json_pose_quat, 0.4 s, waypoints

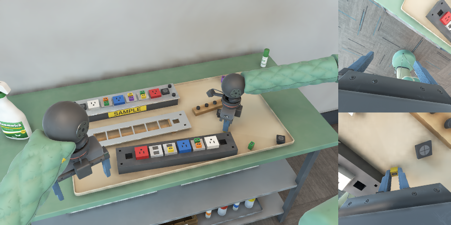R 682 -266 35, 0 0 -100, 59 -81 0, 19. L 544 345 313, 0 0 -100, 0 -100 0, 110. Camera 52 432 1004, 59 -40 -70, -55 -83 1
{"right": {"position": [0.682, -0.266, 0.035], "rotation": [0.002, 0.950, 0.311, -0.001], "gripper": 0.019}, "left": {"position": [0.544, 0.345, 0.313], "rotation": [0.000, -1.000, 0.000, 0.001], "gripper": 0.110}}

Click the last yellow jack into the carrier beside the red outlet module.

{"right": {"position": [0.682, -0.266, 0.055], "rotation": [0.002, 0.952, 0.307, -0.002], "gripper": 0.008}, "left": {"position": [0.545, 0.345, 0.313], "rotation": [0.001, -1.000, 0.000, 0.001]}}
